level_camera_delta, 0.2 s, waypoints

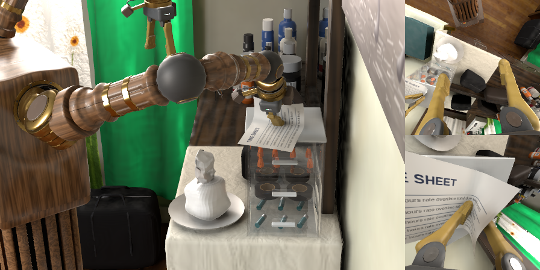R 166 680 1524, 19 83 52, 28 -55 79, 1. L -128 551 1703, 0 100 0, -55 0 84, 100. Camera 1223, -1 43 90, 100 3 0

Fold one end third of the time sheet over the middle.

R498503497541499486504 L501501500500500500500
